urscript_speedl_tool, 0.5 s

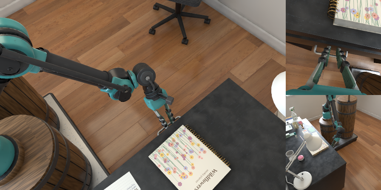R 28 938 377, 35 83 -44, -78 0 -63, 20. Camera 1004, -8 87 48, 100 9 0

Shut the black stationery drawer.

speedl(in_tool([0.008, 0.000, 0.006, 0.00, 0.00, 0.00]), a=5)
rq_move(211)
